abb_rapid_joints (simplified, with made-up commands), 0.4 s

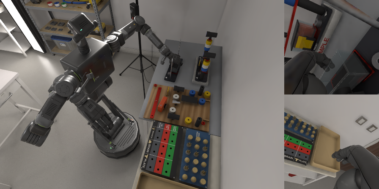R joints 98 64 -48 115 -95 109 -134, 380 -305 450, 0 0 -100, 100 0 0, 96, tips 15 -12 123, 21 106 124, 4 106 125, -13 107 122, -28 104 102. L joints 96 93 -124 102 37 -46 40, 360 603 64, -13 41 -90, -98 -17 6, 66, tips 15 -7 124, 24 -88 126, 8 -88 125, -10 -43 56, -22 -42 51. Torso joints 382. Base. Camera 770 -511 1126, -36 50 -79, 84 54 -5
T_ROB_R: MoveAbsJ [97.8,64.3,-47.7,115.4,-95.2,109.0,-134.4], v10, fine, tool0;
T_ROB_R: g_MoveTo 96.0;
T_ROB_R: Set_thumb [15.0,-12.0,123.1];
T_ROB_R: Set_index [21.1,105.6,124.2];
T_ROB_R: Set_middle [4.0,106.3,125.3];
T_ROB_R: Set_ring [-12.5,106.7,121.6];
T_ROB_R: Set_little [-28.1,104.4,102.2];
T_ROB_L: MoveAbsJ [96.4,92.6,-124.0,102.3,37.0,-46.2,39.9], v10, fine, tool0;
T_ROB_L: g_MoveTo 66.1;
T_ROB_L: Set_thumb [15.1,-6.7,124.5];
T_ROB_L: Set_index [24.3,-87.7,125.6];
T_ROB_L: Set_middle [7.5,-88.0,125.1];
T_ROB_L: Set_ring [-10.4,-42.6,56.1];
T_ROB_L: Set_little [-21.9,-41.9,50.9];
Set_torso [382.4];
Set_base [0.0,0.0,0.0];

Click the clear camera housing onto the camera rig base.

T_ROB_L: MoveAbsJ [95.5,90.9,-124.7,102.7,33.3,-47.9,43.4], v20, fine, tool0;
T_ROB_L: g_MoveTo 51.5;
T_ROB_L: Set_thumb [18.9,-58.7,109.5];
T_ROB_L: Set_index [21.3,-59.3,121.7];
T_ROB_L: Set_middle [5.3,-60.2,118.1];
T_ROB_L: Set_ring [-10.1,-42.5,56.2];
T_ROB_L: Set_little [-21.2,-41.0,51.5];
